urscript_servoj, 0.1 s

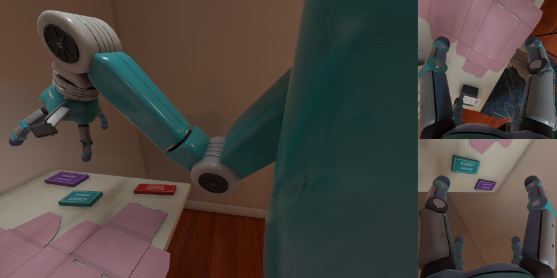R joints 36 10 -12 115 7 -102 24, 563 -210 246, 69 9 -72, 72 -1 69, 126, tips 0 -73 123, 72 0 123, 0 72 123, -72 0 123. L joints 97 33 -67 98 -79 95 -7, 416 1 335, -1 1 -100, -4 -100 -1, 126, tips 0 73 123, 73 0 123, 0 -73 123, -73 0 123. Torso joints 513. Base. Head -59 20. Camera 142 -114 348, 47 -80 -37, -86 -51 0
servoj([0.6252, 0.1804, -0.2151, 1.9986, 0.1200, -1.7716, 0.4229]) # right
rq_move(0) # right
set_thumb([0.000, -0.073, 0.123]) # right
set_index([0.072, 0.000, 0.123]) # right
set_middle([0.000, 0.072, 0.123]) # right
set_ring([-0.072, 0.000, 0.123]) # right
servoj([1.6939, 0.5837, -1.1769, 1.7148, -1.3714, 1.6578, -0.1154]) # left
rq_move(0) # left
set_thumb([0.000, 0.073, 0.123]) # left
set_index([0.073, 0.000, 0.123]) # left
set_middle([0.000, -0.073, 0.123]) # left
set_ring([-0.073, 0.000, 0.123]) # left
set_torso([0.513])
set_base([0.000, 0.000, 0.0000])
set_head([-1.0378, 0.3494])

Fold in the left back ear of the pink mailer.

servoj([0.6234, 0.1798, -0.2164, 2.0008, 0.1199, -1.7710, 0.4233]) # right
servoj([1.6916, 0.5890, -1.1751, 1.6812, -1.3727, 1.6535, -0.1166]) # left
set_base([0.000, 0.001, -0.0092])
set_head([-1.0364, 0.3500])
